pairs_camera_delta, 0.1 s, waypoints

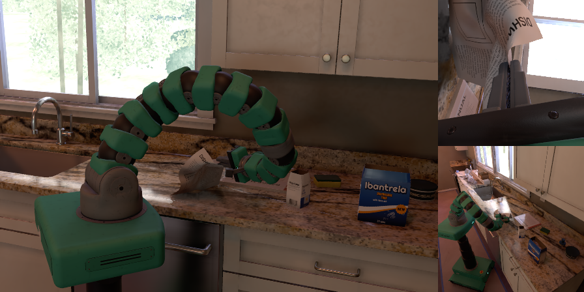R 6 49 1600, -65 -10 75, -27 -89 -36, 2. Camera 619, 3 -97 -26

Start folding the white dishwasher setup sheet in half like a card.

position x=+9 y=+16 z=-14 rotation rx=-1.2 ry=+0.2 rz=-0.6 grip=-1
